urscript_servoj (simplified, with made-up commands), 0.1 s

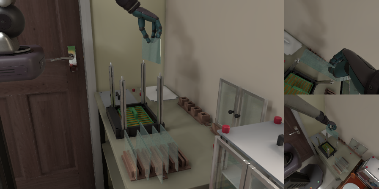R joints 0 20 6 110 -49 14 47, 578 32 363, 8 -11 -99, 100 1 8, 0, tips 14 40 123, 21 55 126, 3 56 126, -13 56 122, -28 70 109. Torso joints 839. Base. Camera 245 -941 506, 27 90 -35, 96 -29 -1
servoj([-0.0063, 0.3466, 0.1068, 1.9146, -0.8596, 0.2359, 0.8290])
rq_move(254)
set_thumb([0.014, 0.040, 0.123])
set_index([0.021, 0.055, 0.126])
set_middle([0.003, 0.056, 0.126])
set_ring([-0.013, 0.056, 0.122])
set_little([-0.028, 0.070, 0.109])
set_torso([0.839])
set_base([0.000, 0.000, 0.0000])

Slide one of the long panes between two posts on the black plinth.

servoj([-0.0141, 0.3473, 0.1001, 1.9147, -0.8639, 0.2376, 0.8385])
rq_move(255)
set_thumb([0.014, 0.048, 0.121])
set_index([0.020, 0.050, 0.124])
set_middle([0.003, 0.056, 0.125])
set_ring([-0.013, 0.055, 0.121])
